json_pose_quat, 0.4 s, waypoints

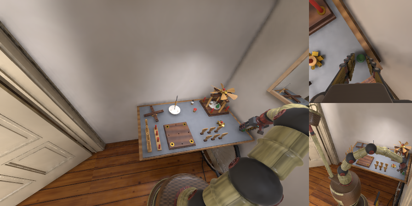R 515 -563 49, 23 -10 -97, -35 -94 1, 39. Base. Camera 57 186 829, 69 2 -72, 2 -100 0
{"arm": {"position": [0.515, -0.563, 0.049], "rotation": [0.027, 0.976, -0.176, 0.122], "gripper": 0.039}, "base": [0.000, 0.000, 0.000]}

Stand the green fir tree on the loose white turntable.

{"arm": {"position": [0.516, -0.563, 0.049], "rotation": [0.028, 0.976, -0.176, 0.122], "gripper": 0.000}}
